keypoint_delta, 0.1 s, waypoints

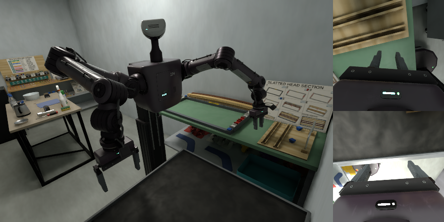R -182 399 408, 0 100 0, -73 0 -69, 110. L 540 565 921, 7 99 -11, -90 2 -44, 40. Base. Camera 1441, -4 40 91, 100 9 0

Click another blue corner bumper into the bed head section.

R500500500499500500499500500 L532499485492502513495502506 B500500500
